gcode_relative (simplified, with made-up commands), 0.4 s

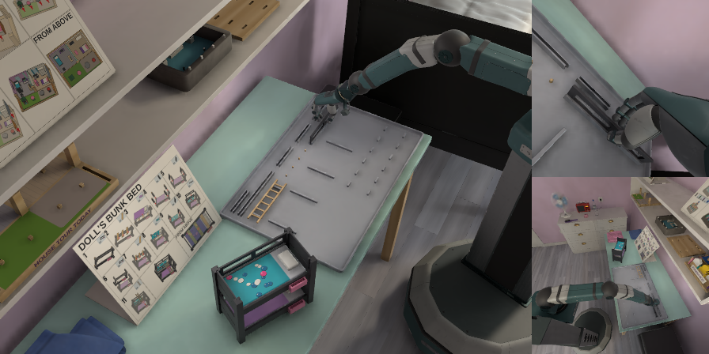R 201 -699 45, -7 -2 -100, 27 -96 0, 19, tips 15 30 125, 24 64 126, 6 64 125. Base. Camera 1421 298 1508, -45 -48 -75, -72 69 -1

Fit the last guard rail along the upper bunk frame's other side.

G91 G1 X-0.4 Y0.0 Z-0.8 A0.0 B0.0 C0.0 S6.9
M100 (thumb) -0.1 6.0 0.0
M100 (index) 0.8 -5.4 0.0
M100 (middle) 0.2 -4.6 0.1
